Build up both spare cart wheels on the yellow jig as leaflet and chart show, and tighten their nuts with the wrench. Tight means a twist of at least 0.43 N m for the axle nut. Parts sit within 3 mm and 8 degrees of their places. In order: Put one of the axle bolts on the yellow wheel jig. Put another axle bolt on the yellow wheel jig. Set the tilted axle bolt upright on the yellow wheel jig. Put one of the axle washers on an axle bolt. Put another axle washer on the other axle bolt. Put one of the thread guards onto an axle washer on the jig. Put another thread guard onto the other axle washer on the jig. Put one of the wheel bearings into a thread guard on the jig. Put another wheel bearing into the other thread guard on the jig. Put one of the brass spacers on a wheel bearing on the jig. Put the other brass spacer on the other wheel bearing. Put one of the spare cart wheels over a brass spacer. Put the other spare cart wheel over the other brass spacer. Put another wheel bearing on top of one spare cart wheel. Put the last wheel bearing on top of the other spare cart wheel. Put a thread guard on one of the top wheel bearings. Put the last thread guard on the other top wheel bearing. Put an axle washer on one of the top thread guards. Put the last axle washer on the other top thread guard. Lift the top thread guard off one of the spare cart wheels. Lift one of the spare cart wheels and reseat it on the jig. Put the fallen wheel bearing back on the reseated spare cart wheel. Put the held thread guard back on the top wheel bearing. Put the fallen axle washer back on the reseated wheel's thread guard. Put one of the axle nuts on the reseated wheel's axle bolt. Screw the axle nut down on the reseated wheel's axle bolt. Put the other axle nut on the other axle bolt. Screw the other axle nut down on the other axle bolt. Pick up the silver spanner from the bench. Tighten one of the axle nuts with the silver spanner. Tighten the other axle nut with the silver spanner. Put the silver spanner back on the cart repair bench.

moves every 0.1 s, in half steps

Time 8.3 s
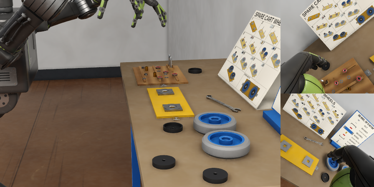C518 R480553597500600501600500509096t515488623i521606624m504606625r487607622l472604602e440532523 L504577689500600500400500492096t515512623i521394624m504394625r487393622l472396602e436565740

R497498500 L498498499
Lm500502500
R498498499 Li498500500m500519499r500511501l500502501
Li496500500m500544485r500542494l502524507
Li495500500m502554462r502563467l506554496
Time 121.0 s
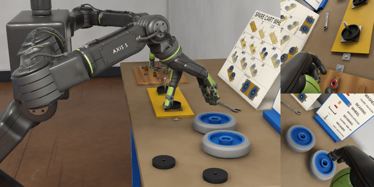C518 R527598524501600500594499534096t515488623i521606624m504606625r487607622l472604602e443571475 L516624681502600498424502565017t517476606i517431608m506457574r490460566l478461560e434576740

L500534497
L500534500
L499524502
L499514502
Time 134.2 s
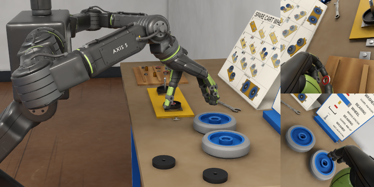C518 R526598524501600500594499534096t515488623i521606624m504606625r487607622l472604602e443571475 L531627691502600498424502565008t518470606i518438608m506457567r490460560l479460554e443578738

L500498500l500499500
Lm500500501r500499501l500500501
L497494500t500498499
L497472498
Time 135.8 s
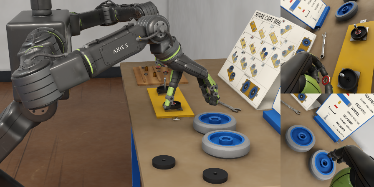C518 R527598524501600500594499534096t515488623i521606624m504606625r487607622l472604602e443571475 L519611646500600499424501565008t518470606i518437608m506456568r490459560l479460554e463572729

L488530466
L494522488
hold
hold
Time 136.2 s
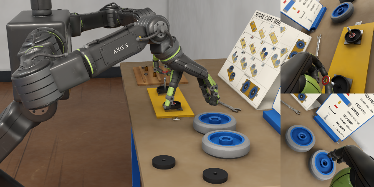C518 R527598524501600500594499534096t515488623i521606624m504606625r487607622l472604602e443571475 L517615641500600499424501565008t518470606i518437608m506456568r490459560l479460554e466574727

hold
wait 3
L499500504
hold
hold
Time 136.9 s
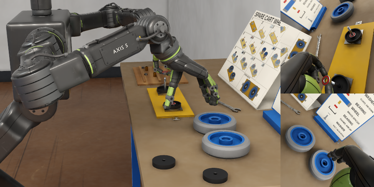C518 R527598524501600500594499534096t515488623i521606624m504606625r487607622l472604602e443571475 L518615641500600499424501565008t518470606i518437608m506456568r490459560l479460554e466574727

hold
L499510502501500498500
L496522502500500497500
L496524502
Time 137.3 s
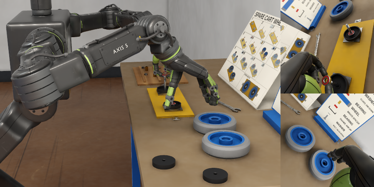C518 R527598523501600500594499534096t515488623i521606624m504606625r487607622l472604602e443571475 L517619641501600499424502565008t518470606i518437608m506456568r490459560l479460554e465575727

L499522502
L499528502
L499534502
L499532502e498508503
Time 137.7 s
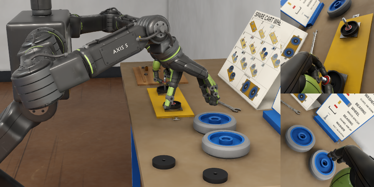C518 R527598524501600500594499534096t515488623i521606624m504606625r487607622l472604602e443571475 L518626641501600499424502565008t518470606i518437608m506456568r490459560l479460554e465579727

Re500500500 L499526502
L497512500
L497502500
hold
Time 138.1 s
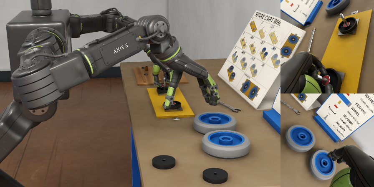C518 R527598524501600500594499534096t515488623i521606624m504606625r487607622l472604602e443571475 L517628641501600499424502565008t518470606i518437608m506456568r490459560l479460554e465579727

hold
Li500502500
Li500501500
Lt500501500i500499500
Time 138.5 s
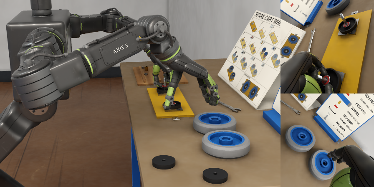C518 R527598524501600500594499534096t515488623i521606624m504606625r487607622l472604602e443571475 L517628641501600499424502565008t518470606i518437608m506456568r490459560l479460554e465579727

Lt500504500i500497499
Lt500505501i500496499
Lt500503500
L499494502
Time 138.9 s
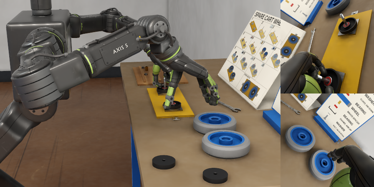C518 R527598524501600500594499534096t515488623i521606624m504606625r487607622l472604602e443571475 L517628641501600499424502565015t518474606i518433607m506456568r490459560l479460554e465579727

L499470502
L499440504
L496418512501502498500
L492416527501504498500m500500503r500500502l500500502
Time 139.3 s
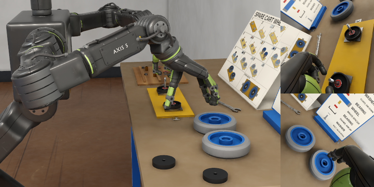C518 R527598523501600500594499534096t515488623i521606624m504606625r487607622l472604602e443571475 L517615643502600499424502565015t518474606i518432607m506456568r490459560l479460554e464574728

L485442559500508500500m500500505
L483472590499512502500t499500501m500500505
L480490603499514502500r500500502l500500502
L480498603500516500500m500500502
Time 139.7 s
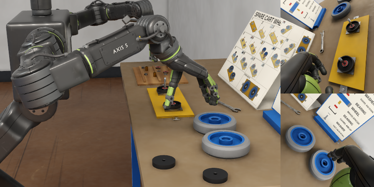C518 R527598524501600500594499534096t515488623i521606624m504606625r487607622l472604602e443571475 L514609662502600499430502572015t517474606i518432607m506457573r490459563l478460557e449572736

L480500600500516500500r500500502l500500502
L481500601500514500500
L480498603500514500500r500501501
L480498603502516501500r500501501
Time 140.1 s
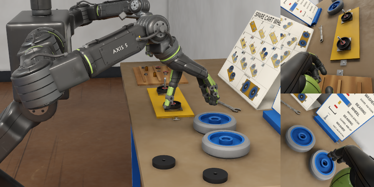C518 R526598524501600500594499534096t515488623i521606624m504606625r487607622l472604602e443571475 L510609684502600498439503579015t517474607i518432607m506457574r490459565l478460559e432574741

L480500600502516501500l501501501
L481500601502516501500r500500501
L481502601500516500500
L481508598500514500500
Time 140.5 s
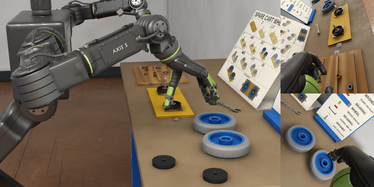C518 R526598524501600500594499534096t515488623i521606624m504606625r487607622l472604602e443571475 L506610706501600498448503586015t517474607i518432607m506457574r490460566l479461560e423573742

L482528587502512501500
L486550572502510501500
L491560546502508501500
L497552518
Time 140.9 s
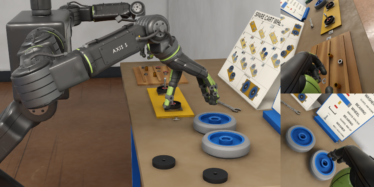C518 R526598524501600500594499534096t515488623i521606624m504606625r487607622l472604602e443571475 L503620720500600498454502589015t517474607i518432607m506457574r490460566l479461560e420574742

L499530504
L500510500501500498500
hold
hold
hold
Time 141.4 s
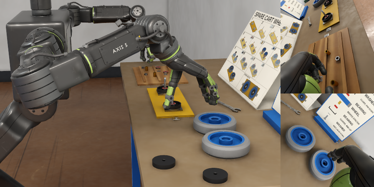C518 R526598524501600500594499534096t515488623i521606624m504606625r487607622l472604602e443571475 L503623720501600498454502589015t517474607i518432607m506457574r490460566l479461560e420574742

hold
L500496497
hold
L501498498
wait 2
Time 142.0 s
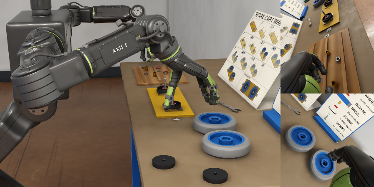C518 R526598524501600500594499534096t515488623i521606624m504606625r487607622l472604602e443571475 L503623719501600498454502589015t517474607i518432607m506457574r490460566l479461560e420574742

hold
L498520499t500497499i500502500
L498540499t501491497i501508497m500500498r500500498l500500498
L500540500t500496499i500503499m500499500r499500500l500500499
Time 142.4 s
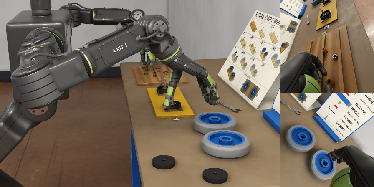C518 R526598524501600500594499534096t515488623i521606624m504606625r487607622l472604602e443571475 L503629719501600498454502589007t518469605i518437606m506457573r490460565l479461559e420575742

L500528500t501491497i501508497m500500498r500500498l500500498
L500514500t500501501i500501501m500500501r500500501l500500501
Lt500504502i499497502
Lt500507503m500500502
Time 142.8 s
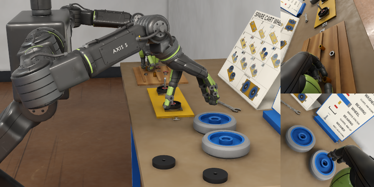C518 R526598524501600500594499534096t515488623i521606624m504606625r487607622l472604602e443571475 L503632719501600498454502589008t518469606i518437607m506457574r490460566l479461559e421575742

L498498499t500504501
Lt500496500i501504500
hold
Li501505500
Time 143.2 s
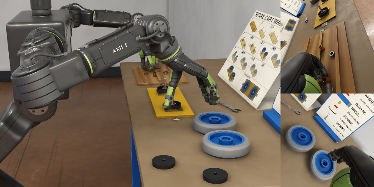C518 R526598524501600500594499534096t515488623i521606624m504606625r487607622l472604602e443571475 L503632719501600498454502589004t518467606i519439607m506457574r490460566l479461559e421575742

Lt500498500i500505500
Li500505500
Li500502500
Lt500499498i500502498m500500499
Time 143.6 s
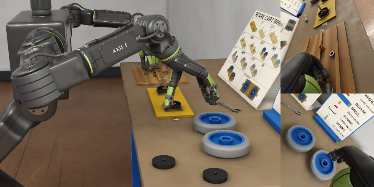C518 R526598524501600500594499534096t515488623i521606624m504606625r487607622l472604602e443571475 L503631719501600498454502589002t517467607i518442608m506457574r490460566l479461559e421575742

Lt501495497i501505497m500500497r500500497l500500498
L500498500t501492495i502507495l501500497
L500492500i501507496m500500497r500500497
L500486500t501491496i502509496m500500497r500500497l501499497
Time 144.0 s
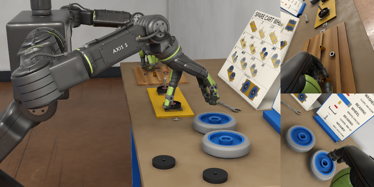C518 R526598524501600500594499534096t515488623i521606624m504606625r487607622l472604602e443571475 L503631719501600498454502589001t518466605i519443607m506457571r490460563l479461556e421575742

L500484500i501509496m500500497r500500497
L500486500m500500497r500500497l500500498
Lm500500497r500500497l500500498
L498496499
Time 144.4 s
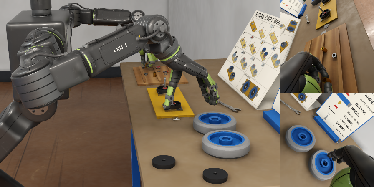C518 R526598524501600500594499534096t515488623i521606624m504606625r487607622l472604602e443571475 L503629719501600498454502589001t518466606i518443608m506456567r491460559l479460553e420575742

Lm500500497r500499498l500499498
hold
L500494500
L500470497m500499498r499499499l500499499
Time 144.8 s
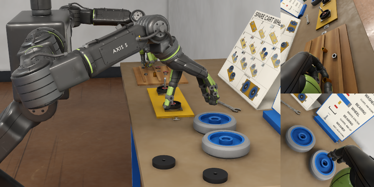C518 R526598524501600500594499534096t515488623i521606624m504606625r487607622l472604602e443571475 L503627719501600498454502589001t518466606i518443608m506456564r491459557l479459552e420575742

L502442491
L504422475
L507418455r500499499
L512436431
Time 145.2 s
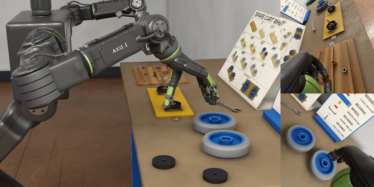C518 R526598524501600500594499534096t515488623i521606624m504606625r487607622l472604602e443571475 L504611712501600498454502589001t518466606i518443608m506455563r490458556l478458551e421574742

Re502500501 L515460411e528494499
L515480404
L516490399
L514500398
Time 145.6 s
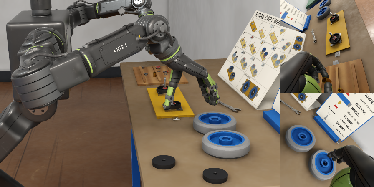C518 R526598524501600500594499534096t515488623i521606624m504606625r487607622l472604602e443571475 L508608691501600499454501589001t518466606i518443608m506455563r490458556l478458551e429573741

L516500399
L516500399
Re502500501 L514498398e563494483
L514498398e570492477
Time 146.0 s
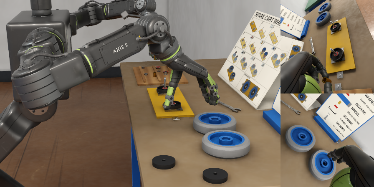C518 R527598524501600500594499534096t515488623i521606624m504606625r487607622l472604602e443571475 L511608668501600499454501589001t518466606i518443608m506455563r490458556l478458551e442573738

L515498401e574494471
L516498399e575494467
L515498401e579492459
Re500500500 L513498400e578492453
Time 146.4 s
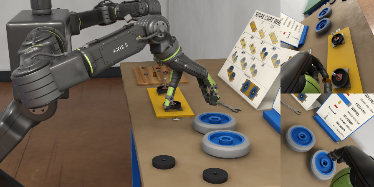C518 R527598524501600500594499534096t515488623i521606624m504606625r487607622l472604602e443571475 L515607646500600499454501589001t518466606i518443608m506455563r490458556l478458551e459572731

L515498401e577486445
L515500401
L515496401
L513498400
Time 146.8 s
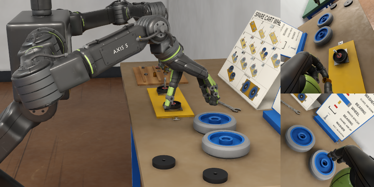C518 R527598523501600500594499534096t515488623i521606624m504606625r487607622l472604602e443571475 L518608623500600499454501589001t518466606i518443608m506455563r490458556l478458551e476569718

L514498402
L514496402
L513498407e549488419
L507512430e533496440
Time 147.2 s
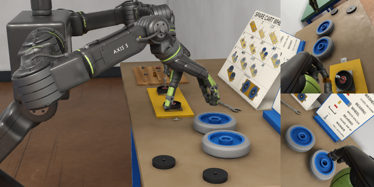C518 R527598523501600500594499534096t515488623i521606624m504606625r487607622l472604602e443571475 L521608602500600499454501589001t518466606i518443608m506455563r490458556l478458551e489567700

L504524458e519506462
L500518483e509508482
hold
L498498503
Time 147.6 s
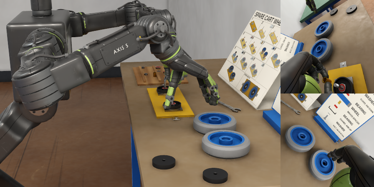C518 R527598524501600500594499534096t515488623i521606624m504606625r487607622l472604602e443572475 L522611598501600499454502589001t518466606i518443608m506455563r490458556l478458551e491568695

Lt500492497i502509495
hold
hold
L498498503
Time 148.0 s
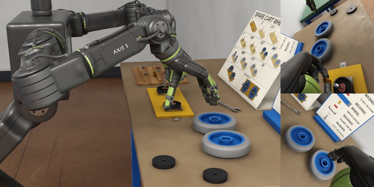C518 R527598523501600500594499534096t515488623i521606624m504606625r487607622l472604602e443572475 L522612598501600498454502589001t517466606i519443608m506455563r490458556l478458551e491568695

L496498505
hold
L498498503
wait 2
L499516502
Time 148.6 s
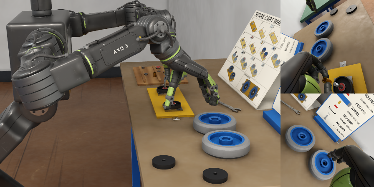C518 R527598523501600500594499534096t515488623i521606624m504606625r487607622l472604602e443572475 L522612599501600498454502589001t517466606i519444608m506455563r490458556l478458551e491568695

L497532500
L496532502
L499522502
L499528502
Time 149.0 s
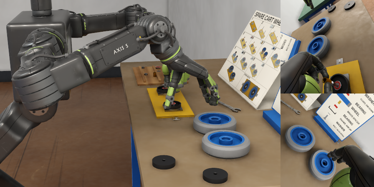C518 R527598523501600500594499534096t515488623i521606624m504606625r487607622l472604602e443572475 L522618599501600498454502589001t517466606i519444608m506455563r490458556l478458551e491572696

L497538500
L496538502
L499530502
L498518503
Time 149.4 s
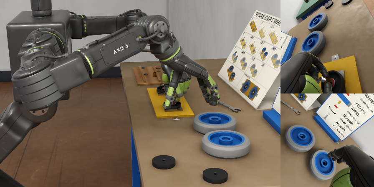C518 R527598523501600500594499534096t515488623i521606624m504606625r487607622l472604602e443572475 L522626599501600498454502589001t517466606i519444608m506455563r490458556l478458551e491577696

hold
Lt502492496
hold
Lt502494497i501507496
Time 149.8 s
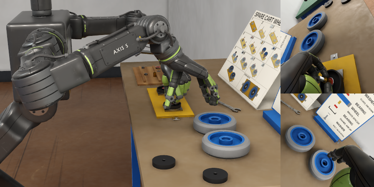C518 R527598523501600500594499534096t515488623i521606624m504606625r487607622l472604602e443572475 L522627599501600498454502589001t518466606i519444608m506455563r490458556l478458551e491577696

Lt500498499i500502499
Lt499501500i500499500
Lt499504501i500497500
Lt500506501i500495500
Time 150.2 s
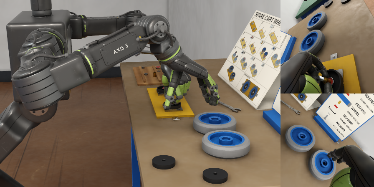C518 R527598524501600500594499534096t515488623i521606624m504606625r487607622l472604602e443572475 L521627599501600498454502589004t517467606i519442608m506455563r490458556l478458551e491577696

Lt500507500i499492500m500501505r500500503l501502502
Lt500502499i499494500m500502507r500501504l501502506
Li499497500m500502507r500500505l500501504
L499492502t500498500m500500506r500501504l500501502
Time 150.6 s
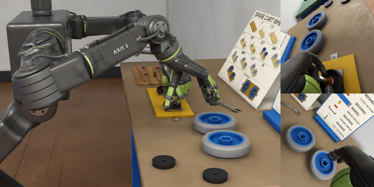C518 R527598523501600500594499534096t515488623i521606624m504606625r487607622l472604602e443572475 L521627599501600498454502589011t517472606i518435608m506458569r490458560l479460555e491577696

L499466502m500499504r500500503l500500502
L499436504m500499503
L496418519500502500500r500500502l500500502e493450512
L493418540500504500500l500500502e483456532
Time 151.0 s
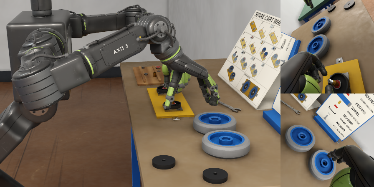C518 R527598523501600500594499534096t515488623i521606624m504606625r487607622l472604602e443572475 L521616600501600499455502589011t517471606i518435608m506457574r490458564l478461558e490571697

L490446573500508500500e469482554
L488478599500512500500r500501501e455502573
L485496609499512502500l501500501
L486498608499512502500r500501501
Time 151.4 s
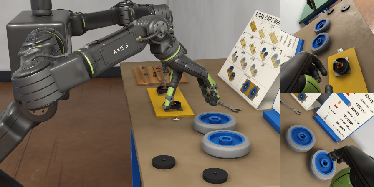C518 R527598524501600500594499534096t515488623i521606624m504606625r487607622l472604602e443571475 L519609619501600498461502592010t517471606i518435608m506457574r490459565l478461559e481570712

L486500608502514501500
L485498606502514501500r500500501
L485498606500512500500
L486500608500512500500e433506552
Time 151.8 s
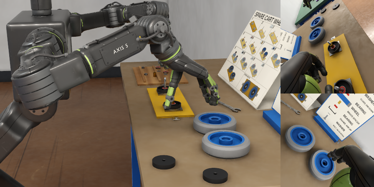C518 R527598523501600500594499534096t515488623i521606624m504606625r487607622l472604602e443571475 L517609643501600498470502596010t517471606i518435608m506457574r490460566l479461560e466574726

L486500608500514500500e436502542
L486498608500514500500e442500534
L486498608502512501500
L486498608502512501500
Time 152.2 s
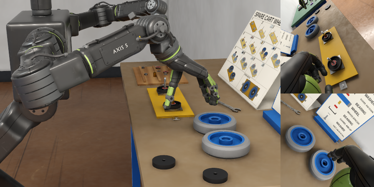C518 R527598524501600500594499534096t515488623i521606624m504606625r487607622l472604602e443571475 L514609666500600498480502598010t517471606i518435608m506457574r490460566l479461560e452574735

L486500608500514500500
L487508603500512500500
L489530594502510501500
L491552578502510501500
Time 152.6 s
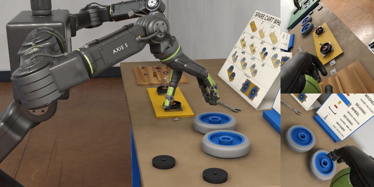C518 R526598524501600500594499534096t515488623i521606624m504606625r487607622l472604602e443571475 L512612689500600497488503599010t517471606i518435608m506457574r490460566l479461560e443576738

L495560546
L496556519
L496534505501502498500
hold
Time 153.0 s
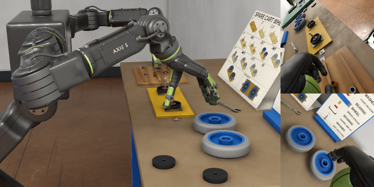C518 R527598524501600500594499534096t515488623i521606624m504606625r487607622l472604602e443571475 L511623695500600497492503600011t517471606i518435608m506457574r490460566l479461560e440579739

hold
hold
L500498500
hold
